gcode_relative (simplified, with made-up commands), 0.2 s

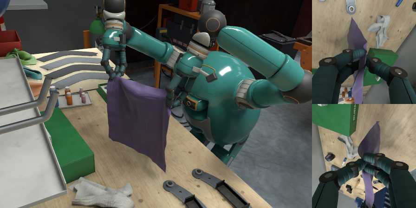R 579 -3 284, 24 38 -89, -91 -22 -34, 0, tips 0 -5 143, 12 7 145, -12 7 145. L 522 228 285, 37 -11 -92, 91 23 34, 0, tips 0 4 143, 12 -7 145, -12 -6 146. Base. Camera 978 697 654, -56 -66 -51, -79 61 7

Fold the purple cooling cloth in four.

T1 G91 G1 X24.3 Y5.2 Z2.8 A0.9 B-1.8 C2.3 S0.0
T2 G91 G1 X14.5 Y2.3 Z2.3 A0.4 B-1.9 C2.0 S0.1
